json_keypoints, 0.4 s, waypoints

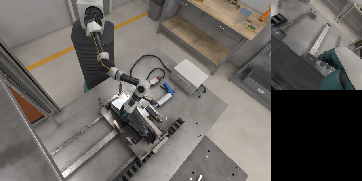R 266 -776 235, -1 -3 -100, -72 -69 3, 96, tips 15 -13 123, 21 103 125, 4 95 127, -13 95 123, -29 97 106. Base. Camera 173 -1138 1182, 13 49 -86, 99 -7 11
{"arm": {"points": [267.1, -771.4, 355.4, 307.9, -735.4, 233.8, 224.3, -815.7, 237.2], "thumb": [14.8, -13.1, 122.6], "index": [20.6, 102.8, 125.2], "middle": [3.7, 95.1, 126.8], "ring": [-12.7, 95.5, 122.9], "little": [-28.7, 96.5, 106.1]}, "base": [0.0, 0.0, 0.000]}

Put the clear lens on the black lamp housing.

{"arm": {"points": [267.0, -770.2, 349.0, 302.7, -738.9, 227.6, 229.3, -809.6, 230.6], "thumb": [12.7, 16.7, 127.5], "index": [20.9, 89.7, 128.5], "middle": [4.2, 85.4, 125.6], "ring": [-12.2, 90.3, 123.0], "little": [-28.7, 95.2, 106.4]}, "base": [-0.1, -0.1, 0.000]}
